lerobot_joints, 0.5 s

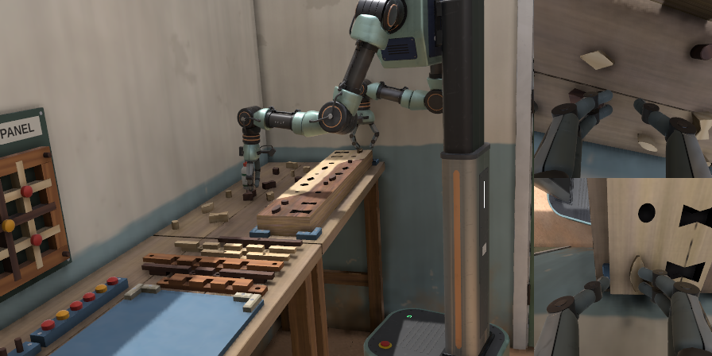R joints -7 9 112 9 -105 -15, 377 -274 91, 0 0 -100, 95 31 0, 39, tips 0 -27 146, 12 29 147, -12 30 147. L joints 13 15 83 14 -91 -66, 510 340 70, 9 1 -100, -43 90 -3, 29, tips 0 24 146, 12 -22 147, -12 -22 147. Torso joints 862. Base. Camera -628 1796 534, 58 -78 -23, -81 -57 -9
{"right_j1.pos": -6.7, "right_j2.pos": 9.0, "right_j3.pos": 111.7, "right_j4.pos": 9.2, "right_j5.pos": -104.7, "right_j6.pos": -14.5, "right_grip.pos": 31, "right_thumb_x.pos": 0.0, "right_thumb_y.pos": -27.2, "right_thumb_z.pos": 145.9, "right_index_x.pos": 11.5, "right_index_y.pos": 29.0, "right_index_z.pos": 147.3, "right_middle_x.pos": -11.5, "right_middle_y.pos": 29.7, "right_middle_z.pos": 147.4, "left_j1.pos": 13.4, "left_j2.pos": 14.9, "left_j3.pos": 82.8, "left_j4.pos": 14.2, "left_j5.pos": -91.3, "left_j6.pos": -66.0, "left_grip.pos": 23, "left_thumb_x.pos": 0.0, "left_thumb_y.pos": 23.7, "left_thumb_z.pos": 145.7, "left_index_x.pos": 11.5, "left_index_y.pos": -22.2, "left_index_z.pos": 146.6, "left_middle_x.pos": -11.5, "left_middle_y.pos": -22.0, "left_middle_z.pos": 147.0, "t1.pos": 862.5, "forward.pos": 0.0, "left.pos": 0.0, "turn_left.pos": 0.0}

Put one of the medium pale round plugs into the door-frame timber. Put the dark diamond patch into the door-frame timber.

{"right_j1.pos": -6.5, "right_j2.pos": 9.0, "right_j3.pos": 112.6, "right_j4.pos": 9.3, "right_j5.pos": -105.8, "right_j6.pos": -14.4, "right_grip.pos": 30, "right_thumb_x.pos": 0.0, "right_thumb_y.pos": -27.6, "right_thumb_z.pos": 145.8, "right_index_x.pos": 11.5, "right_index_y.pos": 26.5, "right_index_z.pos": 146.2, "right_middle_x.pos": -11.5, "right_middle_y.pos": 27.8, "right_middle_z.pos": 146.4, "left_j1.pos": 13.4, "left_j2.pos": 14.9, "left_j3.pos": 82.8, "left_j4.pos": 14.2, "left_j5.pos": -91.3, "left_j6.pos": -66.0, "left_grip.pos": 23, "left_thumb_x.pos": 0.0, "left_thumb_y.pos": 23.4, "left_thumb_z.pos": 145.6, "left_index_x.pos": 11.5, "left_index_y.pos": -22.0, "left_index_z.pos": 146.4, "left_middle_x.pos": -11.5, "left_middle_y.pos": -22.1, "left_middle_z.pos": 146.9, "t1.pos": 862.7, "forward.pos": 0.1, "left.pos": 0.0, "turn_left.pos": 0.0}
